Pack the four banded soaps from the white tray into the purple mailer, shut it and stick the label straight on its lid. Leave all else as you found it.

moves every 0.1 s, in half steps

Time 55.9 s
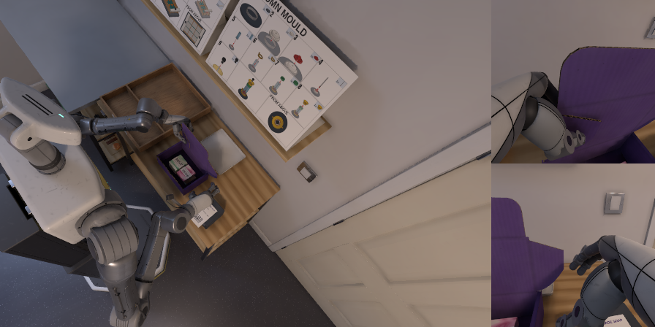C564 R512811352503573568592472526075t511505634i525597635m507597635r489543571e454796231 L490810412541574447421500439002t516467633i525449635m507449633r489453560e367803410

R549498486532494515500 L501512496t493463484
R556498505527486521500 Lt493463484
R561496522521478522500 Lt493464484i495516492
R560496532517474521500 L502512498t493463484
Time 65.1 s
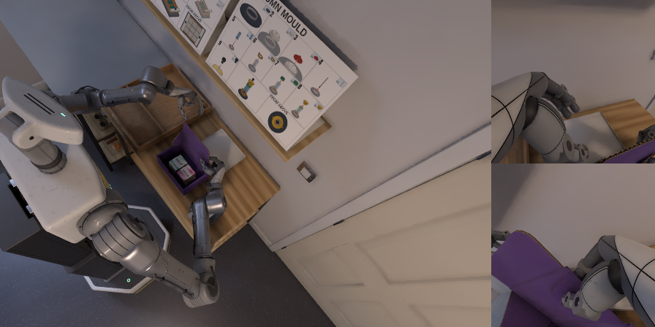C564 R510807389433525570572499569002t516536633i522554635m504554634r489545562e513781250 L496779426535580451420498440050t513484634i526418636m507418636r489456571e383787435

Rt502533485i498482491m501485491 L574490409517500519500t500497500
R496506499t502535484i493484492 L570498406517502519500
Rt502535484i494483491 L566498408517502519500
R498506502t502536483i494482491r499500499 L550498417512500512500
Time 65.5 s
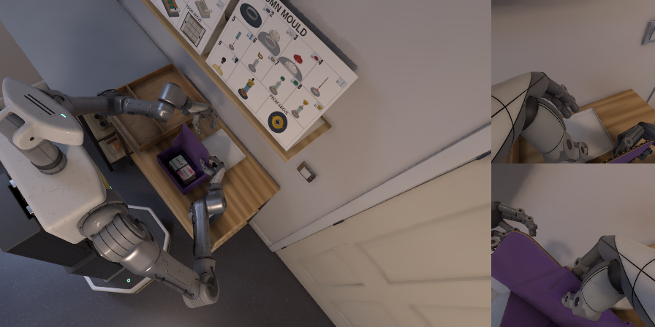C564 R510807388433525570572500569002t516535633i526554635m507554634r489546562e513782250 L511779408523589461421494439047t513481634i526418636m507418636r489456571e408783432

Rt502537482i494481490 L530498428507500505500
Rt502537482m497484491 L511498457
Rt502537482 L501498484
Rt502537482m497484490
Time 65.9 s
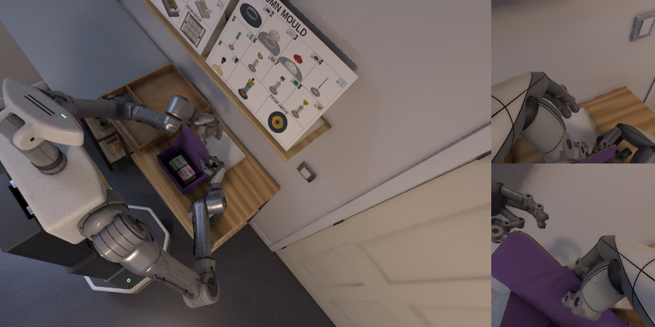C564 R510807389433525570572500569002t516536633i525554635m508554634r488546561e513782251 L515779398520591465421494439047t513481634i526418636m507418636r489456571e417783428

Rt502537482
Rt502537482
Rt502537482
Rt502537482
Rt502537482r500501499 L495500503
Rt502537482
